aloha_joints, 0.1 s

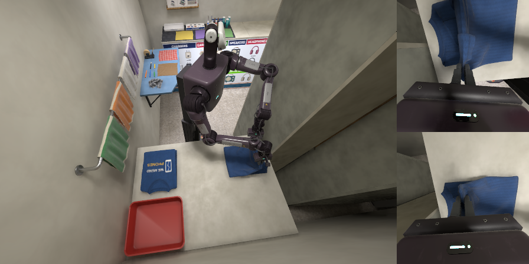R joints 19 2 -16 83 14 -91 56, 581 -171 182, 20 -7 -98, -82 -57 -12, 7. L joints 87 12 -115 87 -56 -8 98, 475 -14 186, 12 -12 -99, -92 -38 -7, 7. Torso joints 915. Base. Camera 366 -691 1212, -26 45 -85, 88 47 -2
[1.512, 0.202, -1.999, 1.524, -0.983, -0.134, 1.702, 0.06, 0.339, 0.040, -0.279, 1.443, 0.252, -1.584, 0.986, 0.07, 0.915, 0.000, 0.000, 0.000]

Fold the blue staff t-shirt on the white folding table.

[1.470, 0.205, -2.025, 1.446, -0.934, -0.135, 1.638, 0.06, 0.369, 0.002, -0.271, 1.327, 0.245, -1.487, 0.984, 0.05, 0.916, 0.000, 0.000, 0.000]
